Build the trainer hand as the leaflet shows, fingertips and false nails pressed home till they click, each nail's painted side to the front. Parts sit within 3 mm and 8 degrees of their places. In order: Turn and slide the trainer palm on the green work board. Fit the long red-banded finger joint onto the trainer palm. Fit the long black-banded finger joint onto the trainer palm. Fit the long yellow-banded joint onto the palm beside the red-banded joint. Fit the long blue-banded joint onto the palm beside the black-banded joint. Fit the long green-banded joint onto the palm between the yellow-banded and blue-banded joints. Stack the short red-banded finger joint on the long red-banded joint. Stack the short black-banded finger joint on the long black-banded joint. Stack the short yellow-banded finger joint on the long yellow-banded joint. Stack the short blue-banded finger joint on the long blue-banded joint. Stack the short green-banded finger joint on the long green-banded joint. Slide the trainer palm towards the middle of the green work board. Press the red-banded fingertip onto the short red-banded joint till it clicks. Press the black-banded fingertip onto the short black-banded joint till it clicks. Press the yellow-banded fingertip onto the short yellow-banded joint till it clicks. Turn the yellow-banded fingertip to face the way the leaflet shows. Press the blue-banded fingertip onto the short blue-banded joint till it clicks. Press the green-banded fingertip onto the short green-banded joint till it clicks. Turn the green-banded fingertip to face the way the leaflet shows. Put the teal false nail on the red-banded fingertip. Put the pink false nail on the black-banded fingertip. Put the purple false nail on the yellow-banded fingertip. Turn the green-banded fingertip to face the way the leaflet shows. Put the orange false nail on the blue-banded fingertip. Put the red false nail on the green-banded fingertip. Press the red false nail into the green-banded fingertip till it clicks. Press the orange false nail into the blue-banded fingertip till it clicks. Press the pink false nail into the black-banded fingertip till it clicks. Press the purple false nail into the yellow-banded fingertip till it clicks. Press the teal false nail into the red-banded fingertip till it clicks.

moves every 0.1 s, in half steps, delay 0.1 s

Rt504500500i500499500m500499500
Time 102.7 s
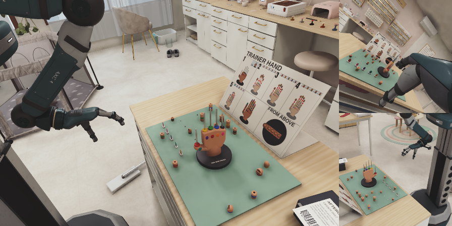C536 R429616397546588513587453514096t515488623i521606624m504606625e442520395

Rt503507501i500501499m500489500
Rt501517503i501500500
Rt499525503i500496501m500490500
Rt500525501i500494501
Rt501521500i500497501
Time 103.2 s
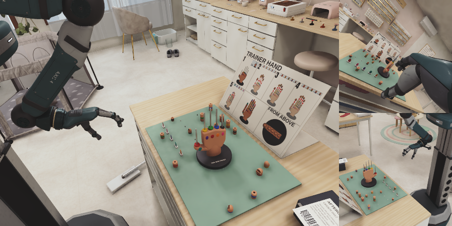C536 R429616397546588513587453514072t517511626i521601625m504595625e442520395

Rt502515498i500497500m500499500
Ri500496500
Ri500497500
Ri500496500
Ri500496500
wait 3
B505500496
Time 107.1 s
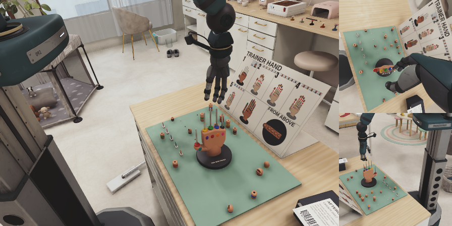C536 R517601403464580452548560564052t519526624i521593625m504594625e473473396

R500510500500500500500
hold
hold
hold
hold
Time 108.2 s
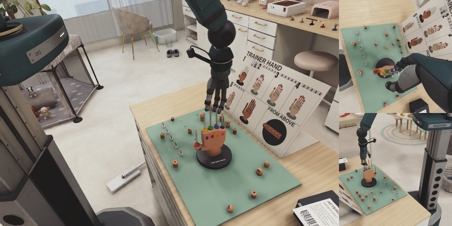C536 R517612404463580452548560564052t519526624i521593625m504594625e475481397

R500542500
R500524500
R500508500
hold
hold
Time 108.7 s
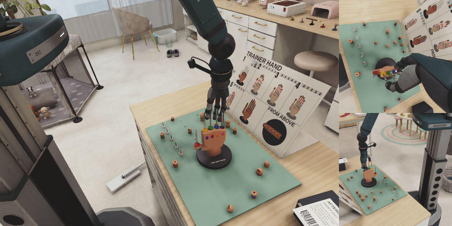C536 R517618404464580452548560564052t519526624i521593625m504594625e476486397

R500500500500512500500
R500500500500524500500
R500500500500534500500
R500500500500538500500
R500500502500540500500
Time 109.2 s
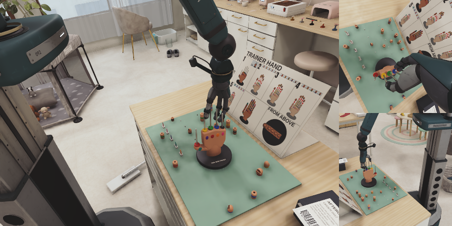C536 R517618404454580461561560552053t518526624i521593625m505594625e476486396

R500500502500538500500m499499500
R500500500500540500500t503502500m497498500
R500500500500540500500t508503500m494497500
R500500498500538500500t513502500m494495500
R500500498500534500500t514502500m494494500
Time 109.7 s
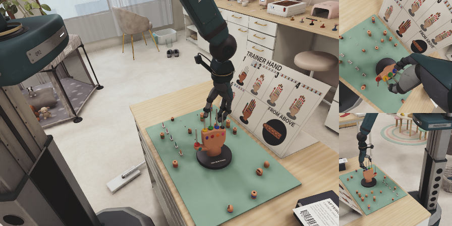C536 R516618405444579477574561530054t509525624i521593625m508594625e476486395

R500500498500524500500t514503500m494493500
hold
hold
R500498502500506498500t513501500m496505500
Rt515501500m493508499
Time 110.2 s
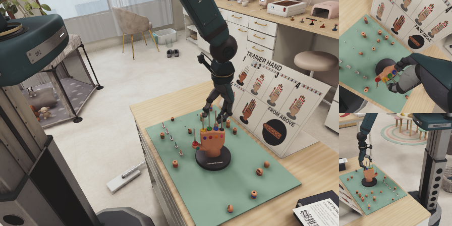C536 R516618405442579482576561523051t511526624i521593625m506591625e476486394

Rm493510499
R502500502500506500500m493510498
R504500502500516500500m493509499
R504500502500526498500
R504500502500536498500
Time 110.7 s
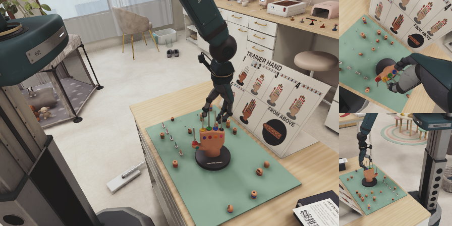C536 R516618406441579486577561518052t511527624i521593625m507595625e476486394

R504500500500540498500
R504500500500542498500
R504500500500544500500t512500500m496496500
R502500498500546500500t516500500m494493500
R502500498500544500500m494490500
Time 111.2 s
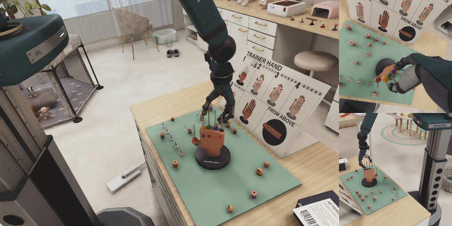C536 R516618407440580505579560493052t510527624i521593625m508594625e476485393

R500500498500544500500m494491500
R502498502500544500500m494492500
R502498502500544502500t517503500m494495499
R504498502500544502500
R504498500500546502500
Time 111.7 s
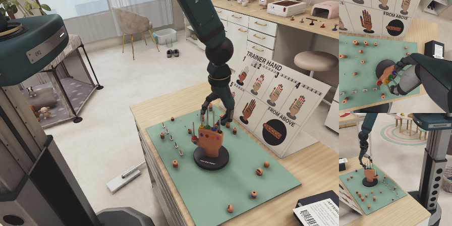C536 R517618408446580524574559468053t501524622i522593625m509590625e476483393

R502498500500546504500
R502498500500548504500t520504501m494505500
R504500502500546504500t519505501m493509501
R504500502500546504500m493511500
R502500500500546504500t519504501m493510500
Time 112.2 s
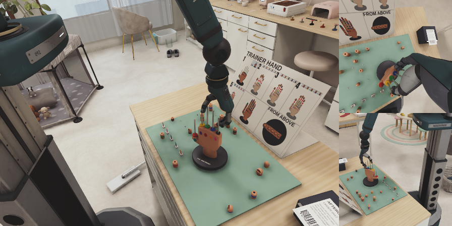C536 R517617408457580541560559446053t498525621i522593625m509594626e476482392

R502502500500546504500t520503502m493509499
R502502500501546506500t521502502m493506499
R502502500499548506500
R502502500499548508500
R500502500499542508500
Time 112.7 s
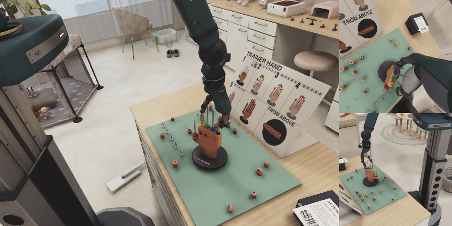C536 R519617409473581553541559431050t486530617i524593625m514596625e476481392

R500502498499534508500t521501505m493496500
R500502500499526508500t520501504m493491500
Rt520501504m493487500
Rt520501504m493486500
Rm493486500
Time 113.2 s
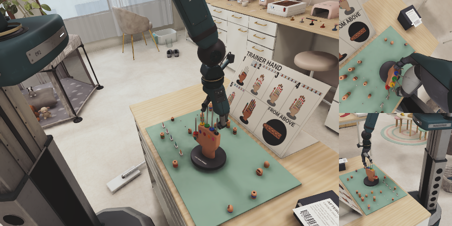C536 R519617409480580556532560426050t488528617i523591626m513594625e476480392

R498502500499506508500t523480507i498499500m491494501
R498502502499498508500t532462506i498508500m490504500
R498502502499486506500t518467503m496511500
R498500500500476504500t507483500m498511500
R498498498500468502500t499498500m499507500
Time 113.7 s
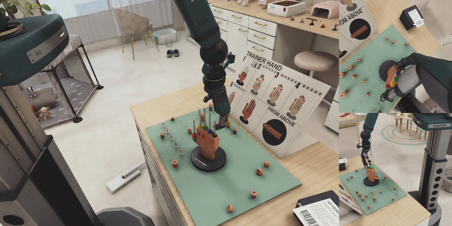C536 R519618409472580553537560429089t518493624i521598626m503597626e476482392

R498498500500464500500
R498500500500466500500m501500500
R500500500500470500500m501498500
R500496500500474500500
R498482500500484500500
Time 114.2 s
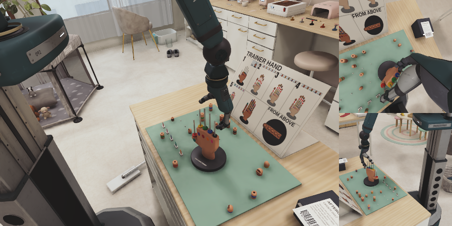C536 R518617408458580543555560443089t515495625i521599626m504599626e476482392

R498464500500492500500
R500444500
R500432500
R500436500
R500450498
